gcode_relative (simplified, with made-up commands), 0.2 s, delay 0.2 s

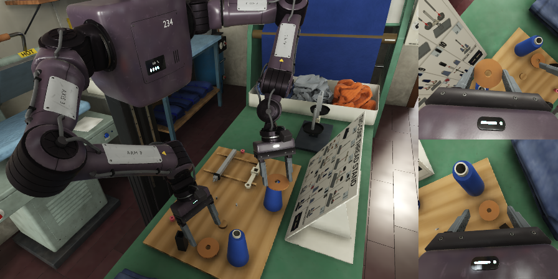R 363 -155 100, 42 -5 -91, -12 -99 0, 86. L 473 64 189, 32 -28 -90, -67 -74 0, 64. Base. Camera 726 -484 756, -56 60 -57, 77 63 -9

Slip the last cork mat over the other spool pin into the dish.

T1 G91 G1 X0.4 Y0.1 Z0.0
T2 G91 G1 X12.6 Y29.4 Z21.4 A0.0 B0.0 C0.0 S53.8
